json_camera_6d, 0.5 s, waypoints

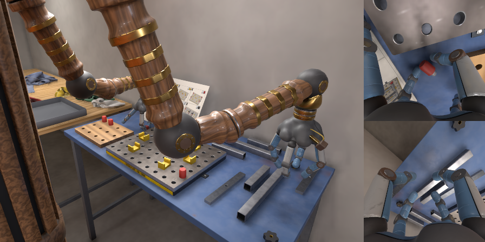R 359 153 790, -1 92 39, -74 -27 61, 59, tips 0 -40 179, 39 0 179, 0 40 179, -40 0 179. L -201 35 1396, -1 92 39, -24 38 -89, 35, tips 0 32 179, 143 0 160, 0 -22 180, -146 0 157. Base. Camera 1454, 1 -92 -39
{"right": {"position": [0.359, 0.153, 0.790], "rotation": [-0.669, 0.285, -0.686, -0.743, -0.273, 0.611], "gripper": 0.059, "thumb": [0.000, -0.040, 0.179], "index": [0.039, 0.000, 0.179], "middle": [0.000, 0.040, 0.179], "ring": [-0.040, 0.000, 0.179]}, "left": {"position": [-0.201, 0.035, 1.396], "rotation": [0.970, 0.101, -0.223, -0.245, 0.375, -0.894], "gripper": 0.035, "thumb": [0.000, 0.032, 0.179], "index": [0.143, 0.000, 0.160], "middle": [0.000, -0.022, 0.180], "ring": [-0.146, 0.000, 0.157]}, "base": [0.000, 0.000, 0.000]}

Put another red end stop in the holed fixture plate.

{"right": {"position": [0.358, 0.153, 0.790], "rotation": [-0.669, 0.284, -0.687, -0.743, -0.272, 0.612], "gripper": 0.060, "thumb": [0.000, -0.040, 0.179], "index": [0.040, 0.000, 0.179], "middle": [0.000, 0.040, 0.179], "ring": [-0.040, 0.000, 0.179]}, "left": {"position": [-0.201, 0.035, 1.396], "rotation": [0.970, 0.101, -0.223, -0.245, 0.374, -0.895], "gripper": 0.024, "thumb": [0.000, 0.023, 0.179], "index": [0.146, 0.000, 0.158], "middle": [0.000, -0.021, 0.179], "ring": [-0.146, 0.000, 0.157]}, "base": [0.000, 0.000, 0.000]}
